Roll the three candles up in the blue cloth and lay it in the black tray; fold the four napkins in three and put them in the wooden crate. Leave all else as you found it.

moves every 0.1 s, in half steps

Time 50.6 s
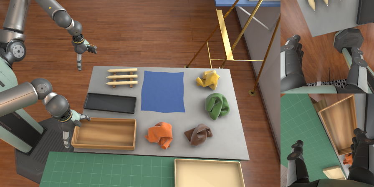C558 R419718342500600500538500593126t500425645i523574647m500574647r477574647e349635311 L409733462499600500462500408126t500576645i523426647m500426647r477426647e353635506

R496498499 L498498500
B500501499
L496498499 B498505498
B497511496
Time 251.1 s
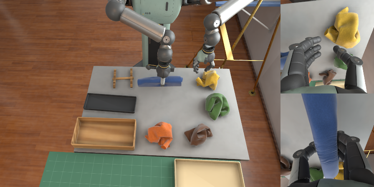C558 R525749430500600500508500600018t500478645i523514647m500514647r477513646e465656471 L580738444500600500598500478031t500524645i523476646m500476646r477477646e634648491

R533512518 L504494508500494500500
R519518511 L502496506t500495499i500503500m500503500r500503500
R508524504 Lt500499500i500501500m500501500r500501500
R500526500 Lt500498500r500501500
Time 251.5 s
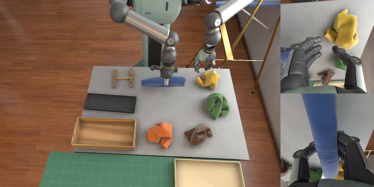C558 R529754431500600500508500600018t500478645i523514647m500514647r477513646e469658470 L581738444500600500598500480027t500522644i523478646m500477646r477478646e635649492

R498526498 Lt500501500m500501500
R498522496
R498518494
R498514492
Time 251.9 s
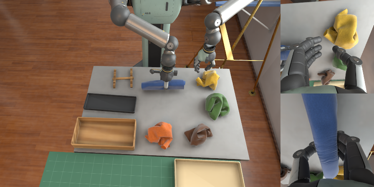C558 R529759429500600500508500600018t500478645i523514647m500514647r477513646e470662469 L581738444500600500598500480027t500523644i523478646m500478646r477478646e635649492

R497512488
R497508488
R498508492
R498506494
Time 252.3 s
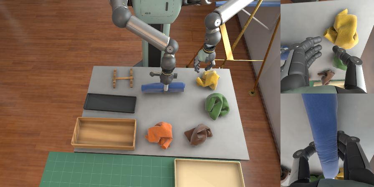C558 R528762427500600500508500600018t500478645i523514647m500514647r477513646e471664469 L581738444500600500598500480027t500523644i523478646m500478646r477478646e635649492

R498504496
hold
hold
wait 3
R496496500
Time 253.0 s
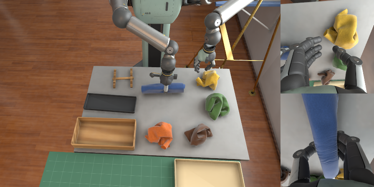C558 R528762426500600500508500600018t500478645i523514647m500514647r477513646e472665469 L581738444500600500598500480027t500523644i523478646m500478646r477478646e635649492

R496496498
hold
hold
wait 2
R498502502i500499500
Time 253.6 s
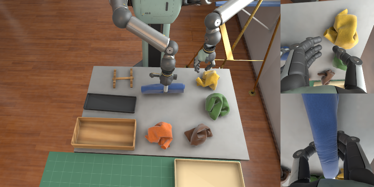C558 R528762426500600500508500600018t500478645i523514647m500514647r477513646e472665469 L581738444500600500598500480027t500523644i523478646m500478646r477478646e635649492

R498506502i500501500m500501500r500502500
R498506502i500504500m500505500r500505500
R500506500
R498506500t500499500i500507499m500507499r500507500
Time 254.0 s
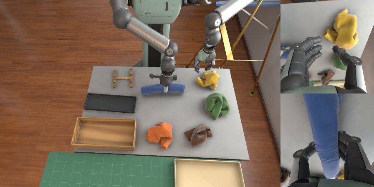C558 R528764425500600500508500600022t500478645i523518647m500517647r477517647e472666468 L581738444500600500598500480027t500523644i523478646m500478646r477478646e635649492

R498506502t500501500i500504499m500504499r500504500
R498504502t500497500i500506499m500506499r500505500
R498504502t500499500r500501500
R498504500t500495499i500506499m500506500r500504500
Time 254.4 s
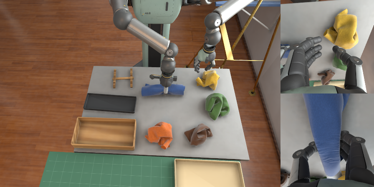C558 R528766425500600500508500600031t500476645i523524646m500524646r477523647e472667468 L581738444500600500598500480027t500523644i523478646m500478646r477478646e635649492

R498506500t500497499i500503500m500503500r500501500
R498504502t500494499i500505500m500503500r500505500
R498502502i500502500m500501500
R498500502t500493499i500503500m500503500r500507499
